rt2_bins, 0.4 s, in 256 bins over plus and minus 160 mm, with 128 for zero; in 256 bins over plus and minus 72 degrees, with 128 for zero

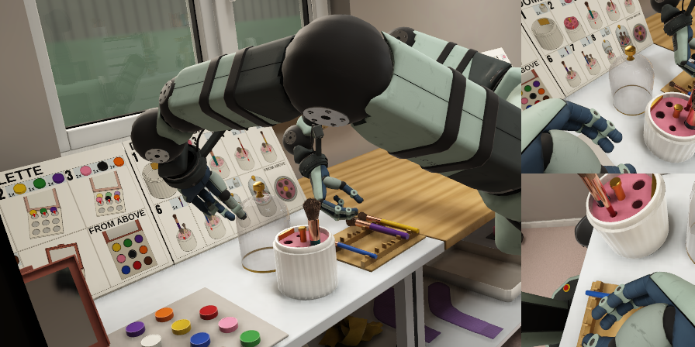R 401 -107 102, -93 -5 -37, 23 71 -66, 14, tips 13 26 104, 20 52 106, 6 52 105, -8 34 55. L 491 202 203, -48 -35 -80, -78 59 21, 22, tips 13 -22 105, 20 -57 105, 5 -57 105, -9 -34 56. Base. Camera 91 809 469, 48 -83 -28, -88 -46 -12

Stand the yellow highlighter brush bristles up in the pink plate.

0 129 111 125 81 124 94 212 128 128 128 128 128 128 128 128 128 128 128 128 128 128 128 128 128 128 187 128 128 128 128 128 128 128 128 128 128 128 128 128 128 128
